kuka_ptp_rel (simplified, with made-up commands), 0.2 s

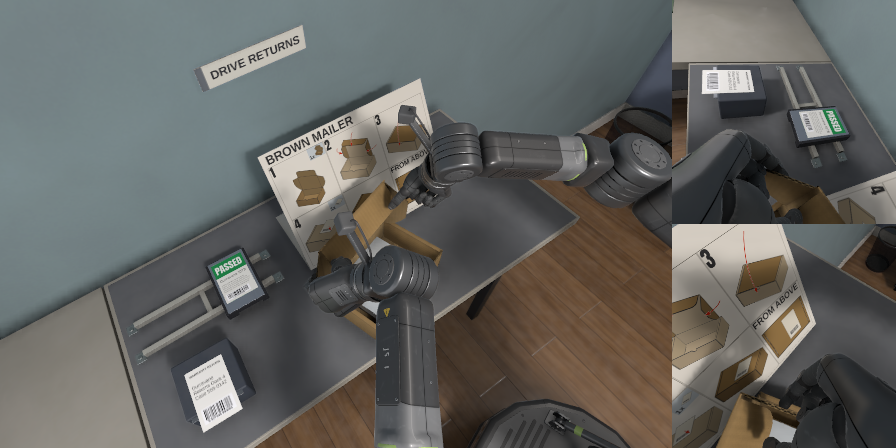R joints 114 13 -83 58 74 -100 145, 682 -89 1018, 41 43 -80, 2 -89 -46, 17, tips 15 25 124, 15 70 125, 7 43 74, -10 41 66, -21 39 59. L joints 116 26 -93 79 65 -81 146, 700 120 1014, 56 -46 -69, -33 -89 33, 15, tips 14 -28 123, 16 -73 125, 7 -43 68, -10 -41 61, -22 -40 55. Torso joints 180. Base. Camera 435 330 1644, 41 -39 -82, -77 -64 -8

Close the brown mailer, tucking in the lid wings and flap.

R: PTP_REL {A1 0.00, A2 0.03, A3 0.01, A4 0.06, A5 0.00, A6 -0.01, A7 0.03}
R: GRIP(16.5)
L: GRIP(0.0)
L: SET_thumb({thumb_x -0.3, thumb_y -1.3, thumb_z -0.7})
L: SET_index({index_x 0.0, index_y 0.4, index_z -0.8})
L: SET_middle({middle_x 0.0, middle_y 0.2, middle_z -1.4})
L: SET_ring({ring_x -0.1, ring_y -0.2, ring_z -1.5})
L: SET_little({little_x -0.1, little_y -1.0, little_z -1.0})
